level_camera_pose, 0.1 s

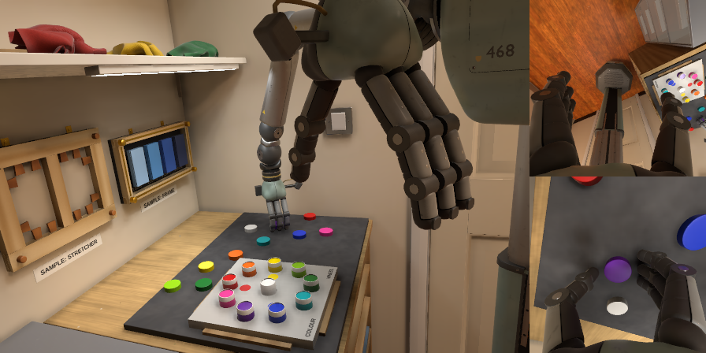R -6 464 1114, 1 100 0, 22 -1 -98, 57, tips 0 -38 145, 23 36 147, 0 37 146, -23 37 146. L 73 93 300, 0 100 0, -60 0 80, 126, tips 0 76 145, 23 -74 147, 0 -74 147, -23 -74 147. Base. Camera 1357, -3 27 96, 100 9 0
R498616528501600500522499402057t500500500i500500500m500500500r500500500 L518523325500600500440500580126t500500500i500500500m500500500r500500500 B500500500

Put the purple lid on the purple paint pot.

R498617528501600500522499402053t500502500i500498500m500498500r500498500
